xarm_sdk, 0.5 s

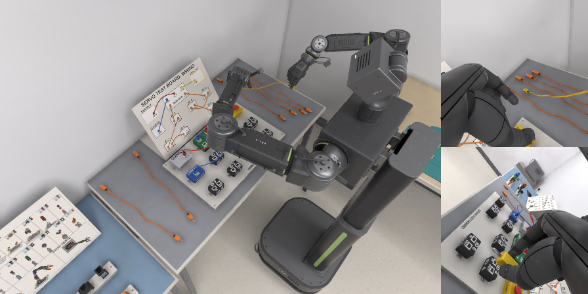R 415 -235 1025, 14 21 -97, -1 98 21, 2, tips 14 29 104, 13 48 105, 5 38 53, -9 35 47, -18 35 43. L 553 -83 1073, -19 -37 -91, -88 47 0, 22, tips 13 -16 104, 13 -63 105, 5 -37 62, -8 -33 55, -18 -33 50. Base. Camera -21 725 2067, 37 -40 -84, -75 -66 -2
right.set_servo_cartesian([415.1, -235.0, 1024.7, 167.7, 7.8, 179.0])
right.set_gripper_position(19)
right.move_thumb(13.6, 28.6, 103.9)
right.move_index(13.4, 48.3, 105.3)
right.move_middle(5.4, 37.7, 52.7)
right.move_ring(-8.8, 35.0, 46.9)
right.move_little(-18.4, 35.0, 42.9)
left.set_servo_cartesian([553.1, -82.6, 1072.5, -179.8, -24.9, -117.9])
left.set_gripper_position(229)
left.move_thumb(12.9, -15.6, 104.3)
left.move_index(12.8, -63.1, 104.9)
left.move_middle(5.3, -36.6, 62.0)
left.move_ring(-8.4, -33.3, 55.0)
left.move_little(-18.3, -33.1, 49.6)
base.move(0.0, 0.0, 0.0)

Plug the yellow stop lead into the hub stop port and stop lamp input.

right.set_servo_cartesian([458.2, -222.9, 1132.4, 158.6, 10.1, 178.6])
right.set_gripper_position(6)
right.move_thumb(15.7, 47.4, 96.7)
right.move_index(16.3, 29.8, 96.7)
right.move_middle(5.4, 37.1, 53.3)
right.move_ring(-9.0, 35.2, 46.8)
right.move_little(-18.0, 35.0, 42.8)
left.set_servo_cartesian([553.8, -121.8, 1049.6, -179.8, -24.9, -117.9])
left.set_gripper_position(223)
left.move_thumb(13.5, -16.1, 104.1)
left.move_index(12.8, -62.9, 104.9)
left.move_middle(5.3, -36.5, 62.0)
left.move_ring(-8.4, -33.3, 55.1)
left.move_little(-18.1, -33.1, 49.4)
base.move(0.0, -0.2, 0.0)
